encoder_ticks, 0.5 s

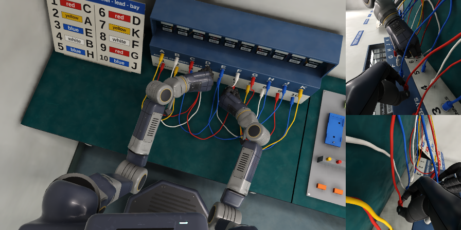R joints -23 17 29 81 47 -54 -138, 614 -96 47, 89 -1 -46, -2 100 -5, 2, tips 14 34 124, 16 57 126, 7 45 64, -10 42 57, -22 41 52. L joints -23 26 16 87 32 -59 -107, 618 20 131, 83 -2 -56, -1 100 -4, 1, tips 14 -36 125, 16 -58 127, 7 -45 64, -10 -43 57, -21 -41 52. Torso joints 582. Base. Camera 149 -10 1148, 27 9 -96, 29 -96 -1
1785,2243,2381,2970,2584,1436,476,2,14,34,124,16,57,126,7,45,64,-10,42,57,-22,41,52,1789,2343,2230,3043,2413,1371,835,1,14,-36,125,16,-58,127,7,-45,64,-10,-43,57,-21,-41,52,582,0,0,2048

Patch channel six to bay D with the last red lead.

1786,2245,2381,2967,2582,1435,477,0,15,42,122,17,48,123,7,45,63,-10,42,57,-22,41,52,1802,2358,2227,3017,2430,1368,804,0,17,-54,119,19,-41,121,7,-45,63,-10,-43,57,-22,-42,51,582,0,0,2048
